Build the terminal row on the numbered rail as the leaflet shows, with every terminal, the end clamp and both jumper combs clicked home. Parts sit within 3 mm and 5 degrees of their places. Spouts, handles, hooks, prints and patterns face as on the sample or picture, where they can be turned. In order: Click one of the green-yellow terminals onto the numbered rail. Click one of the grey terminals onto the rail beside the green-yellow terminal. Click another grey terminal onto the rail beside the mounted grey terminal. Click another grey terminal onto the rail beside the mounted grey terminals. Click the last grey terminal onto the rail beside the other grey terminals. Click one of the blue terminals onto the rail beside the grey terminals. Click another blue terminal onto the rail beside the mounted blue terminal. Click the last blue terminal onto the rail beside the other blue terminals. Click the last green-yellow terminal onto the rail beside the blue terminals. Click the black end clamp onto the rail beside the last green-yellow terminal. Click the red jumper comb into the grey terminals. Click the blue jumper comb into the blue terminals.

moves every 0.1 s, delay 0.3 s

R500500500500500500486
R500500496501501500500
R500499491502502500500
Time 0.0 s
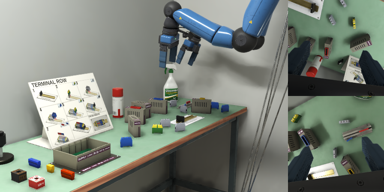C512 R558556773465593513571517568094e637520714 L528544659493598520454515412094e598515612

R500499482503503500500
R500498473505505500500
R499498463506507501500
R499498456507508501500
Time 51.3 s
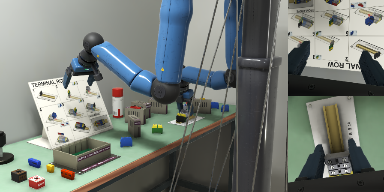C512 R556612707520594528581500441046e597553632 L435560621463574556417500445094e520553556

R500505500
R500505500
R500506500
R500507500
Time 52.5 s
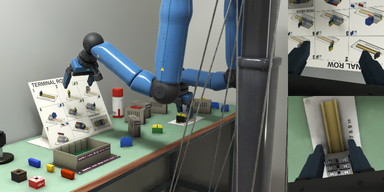C512 R555615706520594527581500441046e598553632 L435561621463574556417500445094e520553556

R499499500
hold
hold
R499498500500500500516
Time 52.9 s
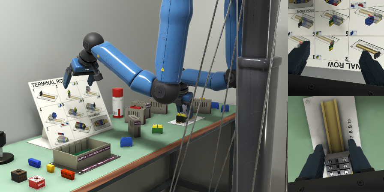C512 R555615706520594528581500441046e598553632 L435560621463574556417500445094e520553556

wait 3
R500499500
hold
R501500500
R500496500
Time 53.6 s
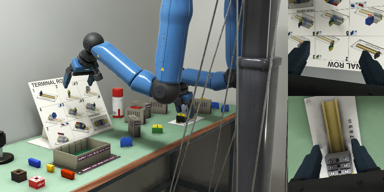C512 R555614707520594528581500441062e597553632 L435560621463574556417500445094e520553556

R500490500
R501485503501501500500
R502483509501503499500
R503486527503507497500
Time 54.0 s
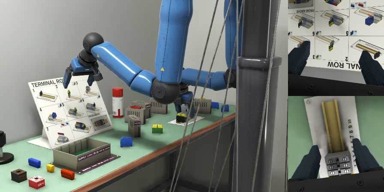C512 R555614707520594527581500441062e597553632 L435560621463574556417500445094e520553556

R504491545504509496500
R505494554504510496500
R505495555504510496500
R505495554503510497500
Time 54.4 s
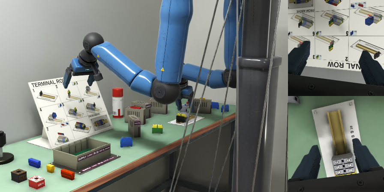C512 R556607712523593529578500437062e594553635 L435560621463574556417500445094e520553556

R505495553503510497500
R504495545503509497500
R503496534503508497500
R502501518502505499500
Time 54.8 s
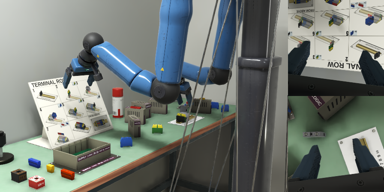C512 R558605736533590529567499426062e583552652 L435561622463574556417500445094e520553556

R500505505501502500500
R500504499
hold
hold
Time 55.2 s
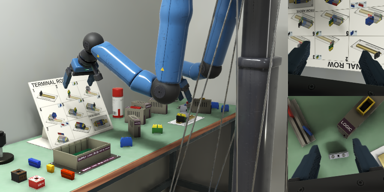C512 R560605751539588527557500418062e576548666 L435561622463574556417500445094e520553556

hold
R499506500
R499513500
R499519500
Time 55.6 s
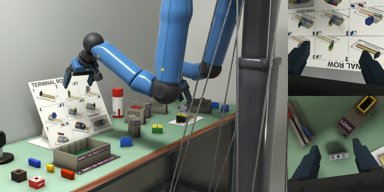C512 R560605751539588528557500418062e576548666 L435560621463574556417500445094e520553556

R499521500
R499517500
R500510500
R500504500
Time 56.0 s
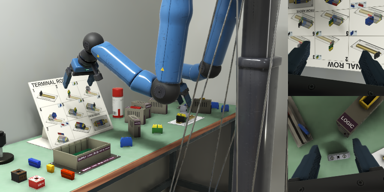C512 R560610751540588528557500418062e576548666 L435560621463574556417500445094e520553556

hold
hold
R500500500500500500460
R500500500500500500460
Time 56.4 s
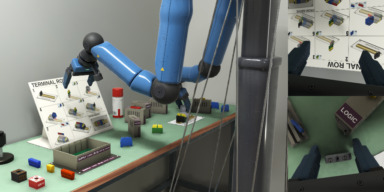C512 R559616751540588528557500418062e575548667 L435560621463574556417500445094e520553556

R500499500500500500460
R500499499500500500460
R500500499500500500460
R500500500500500500490
R500499500500500500490
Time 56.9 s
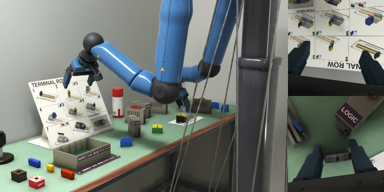C512 R559616751539588528557500418046e575547667 L435560621463574556417500445094e520553556

R500496500500500500490
R501492500
R500489497500498500500
R500487490500496500500
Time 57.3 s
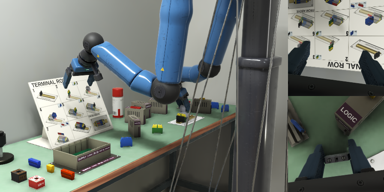C512 R559615751540588528557500418046e575548667 L435560621463574556417500445094e520553556

R500486476500494500500
R499486463500492500500
R499487457500491499500
R499489455500491499500
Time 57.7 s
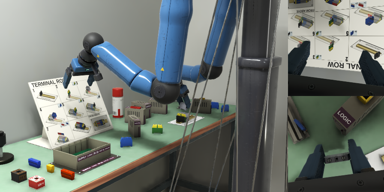C512 R559610748538588529561500421046e577549664 L435561622463574556417500445094e520553556

R499493454500491500500
R499496455500491500500
R499498456500491500500
R499501460499491500500
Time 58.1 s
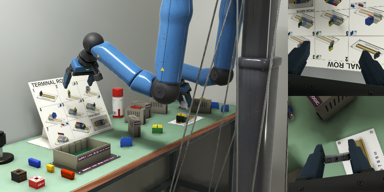C512 R558605729534587535571500430046e585553647 L435560621463574556417500445094e520553556

R499509475499494500500
R499515491
R500515499500499500500
R500511500
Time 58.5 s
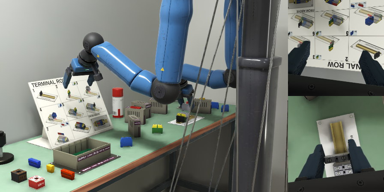C512 R558605711529587539580500440046e597553633 L435560621463574556417500445094e520553556

hold
R500501500
hold
hold
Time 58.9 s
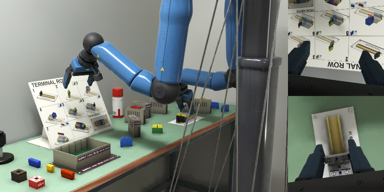C512 R558610710529587539581500441046e598553632 L435561622463575556417500445094e520553556

hold
R499501498
R498503497
R499504496499501501500
R499504497
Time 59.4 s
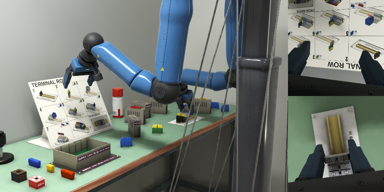C512 R558610710529587539581500441046e598553632 L435560621463574556417500445094e520553556

R500505498
R500506499
R500506500
R500505500
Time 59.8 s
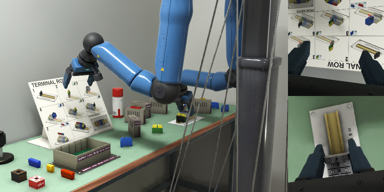C512 R557612709528588538580500440046e598553632 L435560621463574556417500445094e520553556

R500506500
R500508500
R500500501500500500500
R500500500
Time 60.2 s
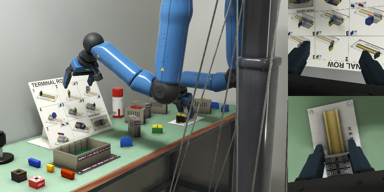C512 R557614709528588539580500440046e598553632 L435560621463574556417500445094e520553556

hold
hold
hold
hold
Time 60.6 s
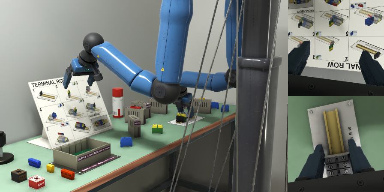C512 R557614709529588538580500440046e598553632 L435561621463574556417500445094e520553556

R500499500
R500498500
hold
hold
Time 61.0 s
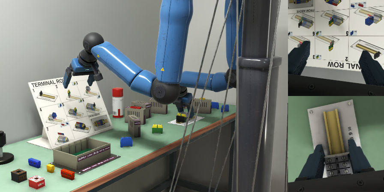C512 R557614709529588539580500440046e598553632 L435560621463574556417500445094e520553556

R500499500
hold
hold
hold
R500500500
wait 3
R500500500500500500516
hold
hold
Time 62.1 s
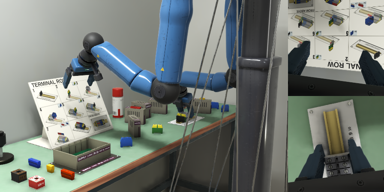C512 R557614709529588539580500440046e598553632 L435560621463574556417500445094e520553556

hold
hold
R500496500
R500491500
R501486499500501501500
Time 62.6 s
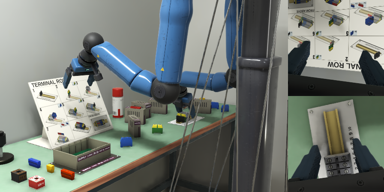C512 R557614709529588539580500440062e598553632 L435560621463574556417500445094e520553556

R501482500500503502500
R502483502501507504500
R504487504501512507500
R509490506501515509500
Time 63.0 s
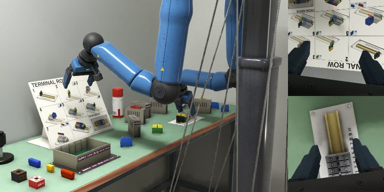C512 R557610709528588538580501440062e599553632 L435560621463574556417500445094e520553556

R512491510501516510500
R514491512501516510500
R516491514502516510500
R518491515502515510500
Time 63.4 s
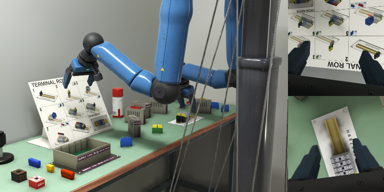C512 R559604710525590535569509428062e598553631 L435560621463574556417500445094e520553556

R519491516501515510500
R519491517502516510500
R519491517502516510500
R518490516502515510500
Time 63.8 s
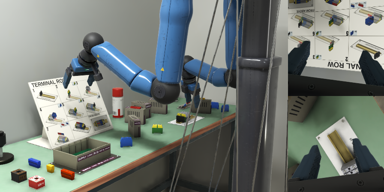C512 R567600717518593532544521413062e596553630 L435560621463574556417500445094e520553556

R517489515502515510500
R517489515501515510500
R517489515501515511500
R517490516501515511500
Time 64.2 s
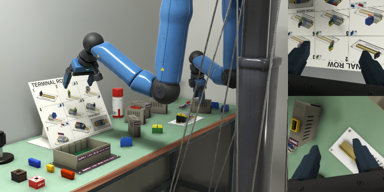C512 R574596723511594531521528406062e594553631 L435560621463574556417500445094e520553556

R517490516501515510500
R517491515501515510500
R517491515502515511500
R517493516502515511500
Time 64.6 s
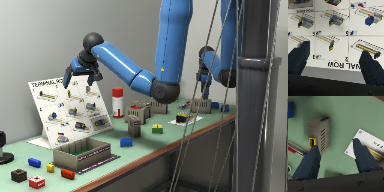C512 R582592730502595531494531405062e592553635 L435560621463574556417500445094e520553556

R518495517501515511500
R519498517500515511500
R520500518501515511500
R521505519501515511500
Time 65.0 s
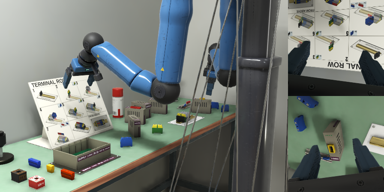C512 R590588737494594534467530410062e591554640 L435560621463574556417500445094e520553556

R521509519501515511500
R522513520501515511500
R522517520500515511500
R521519519500515512500
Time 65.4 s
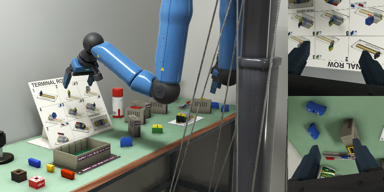C512 R598589745486592537443523421062e593553647 L435560621463574556417500445094e520553556

R518521516500515512500
R513519511500514510500
R507515507501512508500
R503512503501508506500
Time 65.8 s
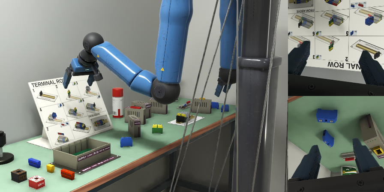C512 R608596754478588541423511437062e596552654 L435560621463574556417500445094e520553556

R501510501
R500506500500501501500
hold
R500500500
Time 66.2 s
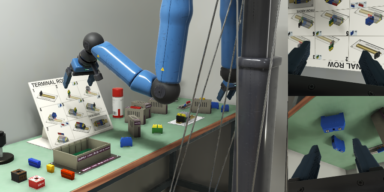C512 R612603757474585546413500451062e598552656 L435560621463574556417500445094e520553556

hold
hold
R500503500500500499500
R500509500
R500516500
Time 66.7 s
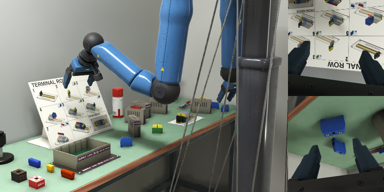C512 R612605757474585546412499452062e598552656 L435560621463574556417500445094e520553556

R500520500
R500518500
R500512500
R500506500
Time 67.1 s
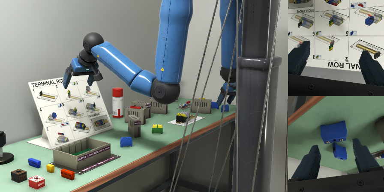C512 R612610757475585546412500452062e598552656 L435560621463574556417500445094e520553556

hold
hold
R500499500500500499460
R500500500500500499460
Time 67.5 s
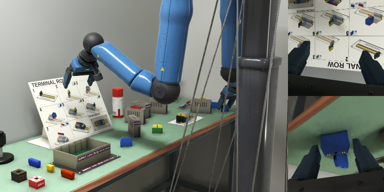C512 R612615757475585546412500452062e598551657 L435560621463574556417500445094e520553556

R500500500500500500460
hold
R500499500500500500460
R500500500500500500490
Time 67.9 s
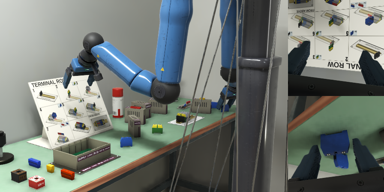C512 R612615757475585546412501452058e598551657 L435560621463574556417500445094e520553556

R500499500500500500490
R500495500500500500490
R500490499500501500500
R499481498499504500500
R496472494498509500500
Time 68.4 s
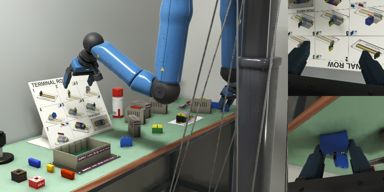C512 R612615758475585546412501452046e598552657 L435560621463574556417500445094e520553556

R491465487496513500500
R485463480496516499500
R478466476496517499500
R473473474496517499500
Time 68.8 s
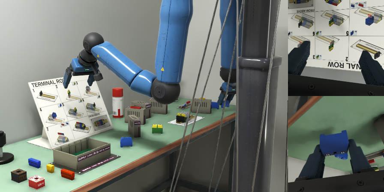C512 R611607756479586547409500458046e597552654 L435560622463574556417500445094e520553556

R470483475497517499500
R469492477498517499500
R467500479498517499500
R466505479498517499500
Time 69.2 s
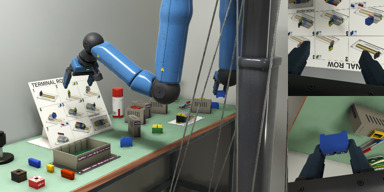C512 R602592746492589545402500483046e592553643 L435560621463574556417500445094e520553556

R465510477499517498500
R465512476500517498500
R465513474501517499500
R465515471502517500500
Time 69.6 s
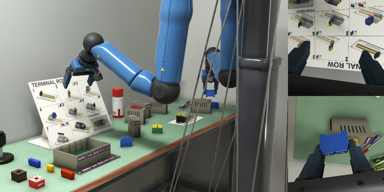C512 R587591737506590543400502509046e592553634 L435560621463574556417500445094e520553556

R466515468504517500500
R468514468505516500500
R474514472505515500500
R482515478505514500500
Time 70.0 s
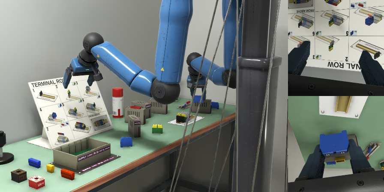C512 R572597725519589541406505534046e596553630 L435560621463574556417500445094e520553556

R490517488503510501500
R497519496501505501500
R500515499
R500510500
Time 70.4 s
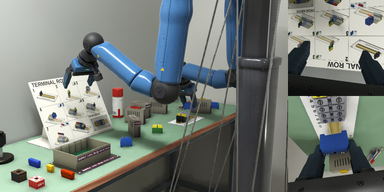C512 R560604712531585543418501557046e599553632 L435560621463574556417500445094e520553556

R500505500
hold
hold
hold
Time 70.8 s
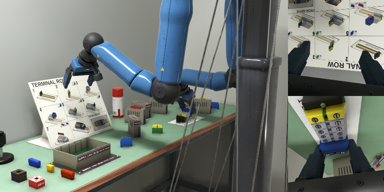C512 R559610712532585542419501559046e598553632 L435560621463574556417500445094e520553556

R500501499
R499502498501500500500
R498503497
R498504497
R498505499
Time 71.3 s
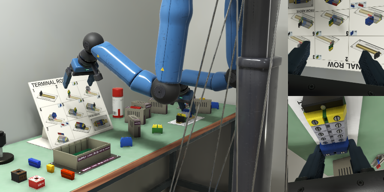C512 R559610712531585542419501559046e598553632 L435560621463574556417500445094e520553556

R499505500
R500505500
R500506500
R500507500
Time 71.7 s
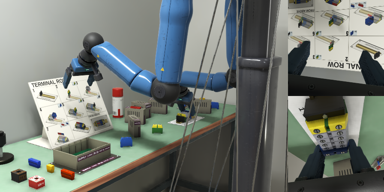C512 R559612711532584543419500559046e599553632 L435560621463574556417500445094e520553556

R500509500
R500500501
R500500500
hold
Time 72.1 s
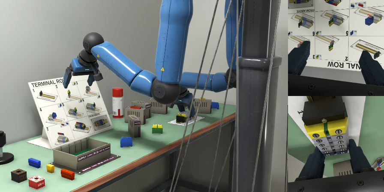C512 R559613711532584543419500559046e598553633 L435560621463574556417500445094e520553556

hold
hold
hold
R500499500
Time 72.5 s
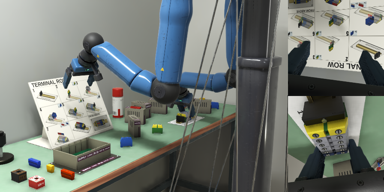C512 R559613711532584543419500559046e599553632 L435561622463575556417500445094e520553556

hold
R500498499
hold
hold
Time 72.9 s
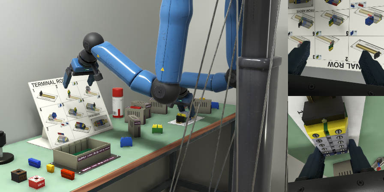C512 R559613711532584543419500559046e598553632 L435560621463574556417500445094e520553556

R500499500
hold
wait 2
R500500500
hold
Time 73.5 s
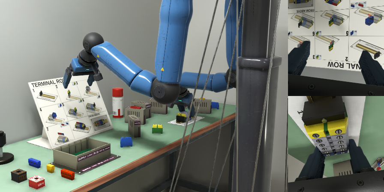C512 R559613711532584543419500559046e598553632 L435560621463574556417500445094e520553556

hold
hold
R500500500500500500516
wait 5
R500498500
